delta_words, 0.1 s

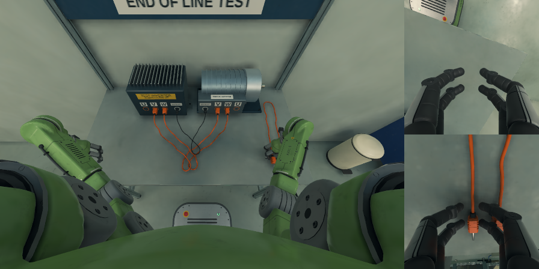R 367 755 298, 0 100 -3, 100 0 -9, 26, tips 18 -21 146, 18 21 147, -18 21 147, -18 -21 146. L -489 664 246, 0 100 0, -95 0 -30, 27, tips 19 22 146, 18 -21 147, -18 -22 147, -18 22 146. Base. Head 0 61. Camera 775, 0 87 49, 100 0 0

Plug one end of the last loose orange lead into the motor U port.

R right 1 down 4 near 1 tipaway 0 close 10t500505500i500495500m500495500r500504500 L right 0 close 1t500500500i500500500m500499500r500500500 B500500500 E500500
